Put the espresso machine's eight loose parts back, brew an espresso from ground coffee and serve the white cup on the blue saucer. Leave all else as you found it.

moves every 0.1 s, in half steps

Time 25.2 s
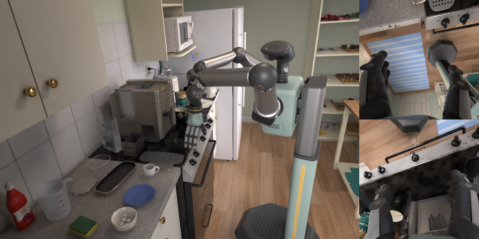C524 R514649619501600500448501415126t500425645i523574647m500574647r477574647e588569639 L510640510499600501553500585126t500576645i523426647m500426647r477426647e572558465

R504498501 L504498501
Ri500503499r500503499
Ri500511495r500511495 L503498500
Ri500517491r500517491
Ri500519489r500519489
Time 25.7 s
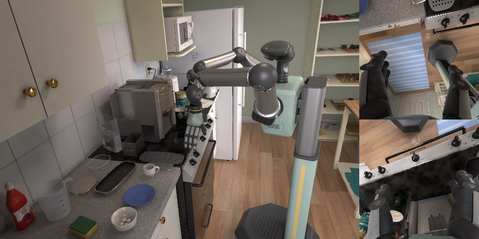C524 R514649619501600500448501415126t500425645i523586641m500574647r477586641e588569639 L510640510500600501553500585126t500576645i523426647m500426647r477426647e572558465

Ri500516489r500516489
Ri500512491r500512491
Ri500508493r500508493
Ri500505496r500505496
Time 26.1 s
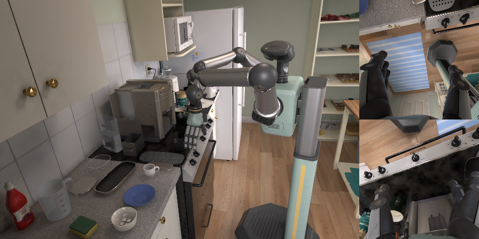C524 R514649619501600500448501415126t500424645i523601630m500574647r477601630e588569639 L510640510500600501553500585126t500576645i523426647m500426647r477426647e572558465

hold
R503496500 L504496501
R503488500e497494497 L504488501e496490502
R504478501e497482497 L503476500e496478502
R504470501e497472497 L503468500e496468502
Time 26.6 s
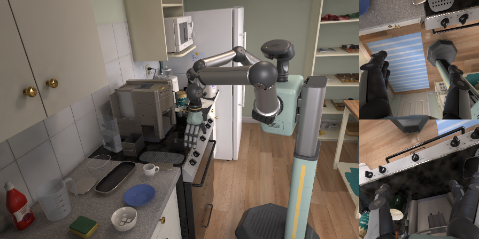C524 R514647619501600500448501415126t500424645i523603629m500574647r477603629e588567639 L510638510500600501553500585126t500576645i523426647m500426647r477426647e572556466

R504462501e498464496 L504460501e496462502
R504452501e498458493 L504452501e497456503
R504444501e498456490 L503444500e500452506
R503450500e498460493 L503450500e496456504
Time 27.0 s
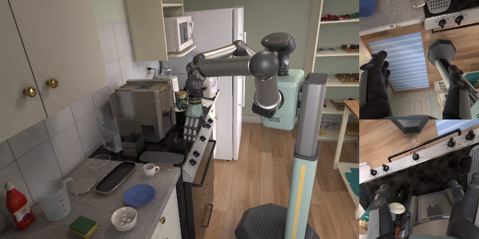C524 R514638619501600500448501415126t500424645i523603629m500574647r477603629e588557638 L510630510500600501553500585126t500576645i523426647m500426647r477426647e572546466

R503454500e497460495 L503452503e495456503
R504458501e496462496 L503456503e496458502
R503456503e498460496 L503454500e497458503
R504458501e498462496 L504458501e496460502
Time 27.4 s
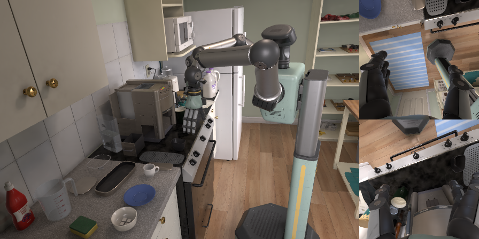C524 R514627619501600500448501415126t500424645i523603629m500574647r477603629e589548638 L510618510500600501553500585126t500576645i523426647m500426647r477426647e572537466

R504460501e496464496 L504460501e494460500
R504458501e496462496 L504460501e494458500
R503456500e496460496 L503456500e496456502
R503454500e498460496 L503454500e496456502
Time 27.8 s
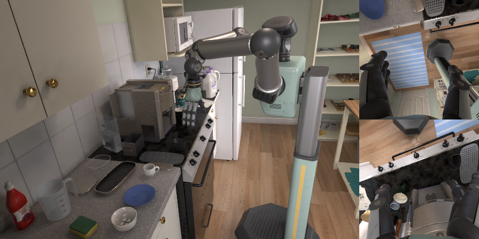C524 R514618619501600500448501415126t500424645i523603629m500574647r477603629e588539638 L510609510500600501553500585126t500576645i523426647m500426647r477426647e572528466

R504456501e498460496 L504454501e496458502
R504456501e498460496 L504454501e496458502
R504456501e496462496 L504456501e496458502
R504456501e497462495 L504456501e496458502
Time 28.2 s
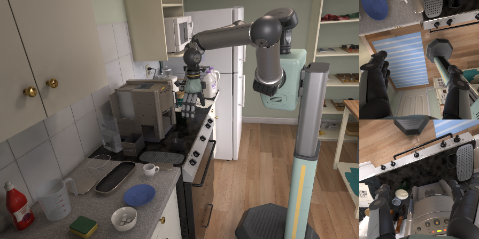C524 R514608619501600500448501415126t500424645i523603629m500574647r477603629e588529638 L510600510500600501553500585126t500576645i523426647m500426647r477426647e572518466

R504458501e498462496 L504458501e495458503
R504460501e497462497 L503458500e495458503
R504458501e497462497 L503458500e495458503
R504456501e497462495 L504456501e496458502
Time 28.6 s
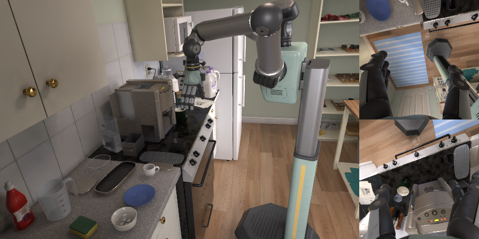C524 R514599619501600500448501415126t500424645i523603629m500574647r477603629e588520638 L510591510500600501553500585126t500576645i523426647m500426647r477426647e572509466

R504458501e497462495 L504458501e494460500
R506464500e496464499 L504464501e493462499
R506474500e494472500 L504474501e490468499
R504484501e496484499 L504482501e492480501
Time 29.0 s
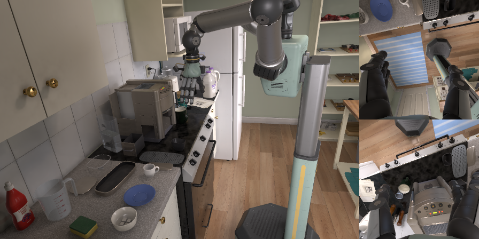C524 R514592619501600500448501415126t500424645i523603629m500574647r477603629e588512639 L510583510500600501553500585126t500576645i523426647m500426647r477426647e572501466

hold
hold
hold
hold
hold
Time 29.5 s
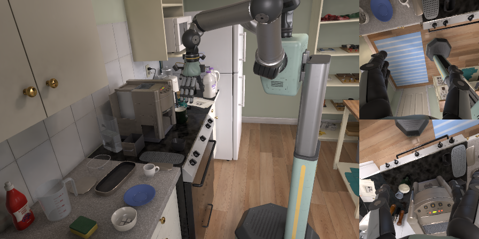C524 R514591619501600500448501415126t500424645i523603629m500574647r477603629e588511639 L510583510500600501553500585126t500576645i523426647m500426647r477426647e572500465

B501502501
B504509504
B510521510
B516533515
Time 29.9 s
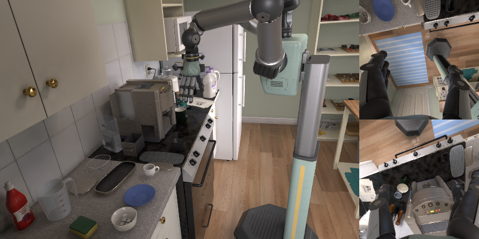C524 R511591616501600500449500414126t500424645i523603629m500574647r477603629e583511635 L509582507499600500552500586126t500576645i523426647m500426647r477426647e569500462

B521542519
B522546521
B522547521
B519541518
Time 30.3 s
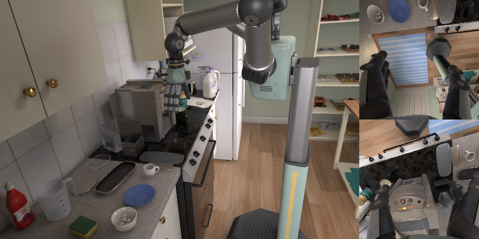C524 R487592594502600500454501411126t500424645i523603629m500574647r477603629e561511620 L491584485500600501546499589126t500576645i523426647m500426647r477426647e557500446

B515531515
B509518509
L516490515 B504508504
B506509505
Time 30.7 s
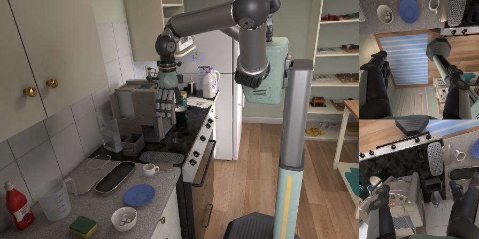C524 R479591584501600501457501410126t500424645i523603629m500574647r477603629e551510614 L486583475500600501544499590126t500576645i523426647m500426647r477426647e553500438

B513520510
B520532516
B525542519
B528548520
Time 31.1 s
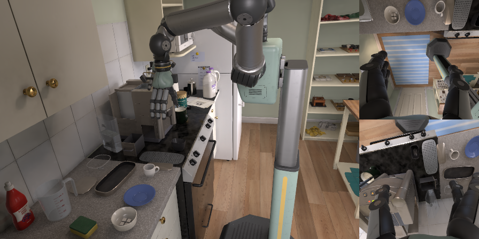C524 R466591575501600499461500408126t500424645i523603629m500574647r477603629e535511600 L478581467499600499540501592126t500576645i523426647m500426647r477426647e545501427

B528546521
B522540521
B515528515
B509514508
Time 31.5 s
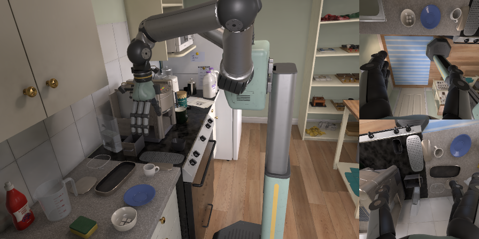C524 R449591552501600501466501406126t500424645i523603629m500574647r477603629e516511582 L467582445499600501535499594126t500576645i523426647m500426647r477426647e536501411

hold
hold
hold
hold
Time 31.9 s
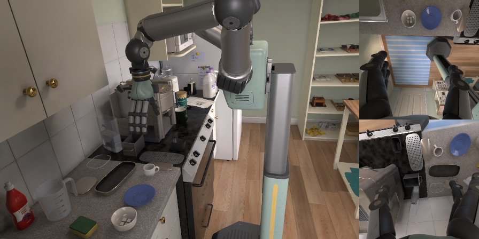C524 R447591554501600500466500406126t500424645i523603629m500574647r477603629e514512582 L466581446499600500534501594126t500576645i523426647m500426647r477426647e534501411

hold
hold
hold
hold
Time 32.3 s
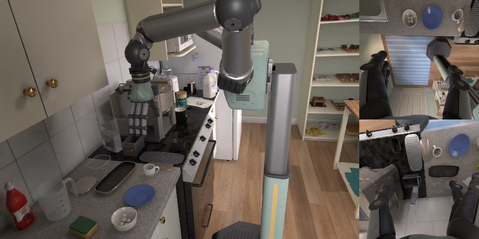C524 R447591550501600501467501406126t500424645i523603629m500574647r477603629e514512580 L465583443499600501534500594126t500576645i523426647m500426647r477426647e534501411

hold
hold
R528498535502478504500t500503500m500497500 L504502496
R551496566503454508500t500507500m500493500
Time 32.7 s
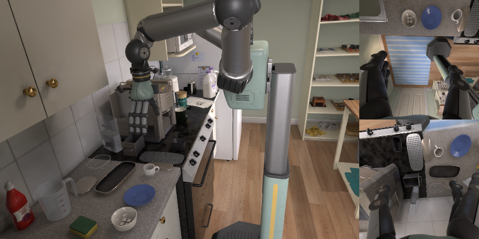C524 R449591555500600501473501404126t500425645i523603629m500573647r477603629e515510586 L465582444499600500534500594126t500576645i523426647m500426647r477426647e534501411

R555494586505446510500t500510500m500491500
R548496596508446509500t500511500m500490500
R539498601509448508500t500509500m500490500e569468609
R530500602509448508500t500508499m500489499e570474599
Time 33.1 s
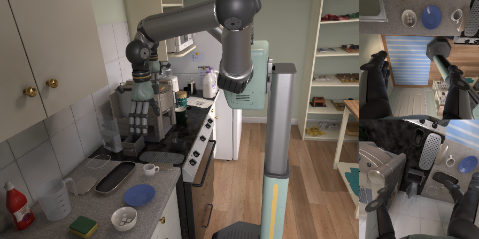C524 R459590576492600504513505401105t500437646i523603629m500560647r477603629e527502609 L466582444499600500534500594126t500576645i523426647m500426647r477426647e534502411

R520502601510448506500t500506499m500489499e568482589
R513504603510448506500t500506500m500489500e563494585
R508504606512448505500t500507500m500490499e555512591
R504506607513448506500t500508500m500489494e549530599
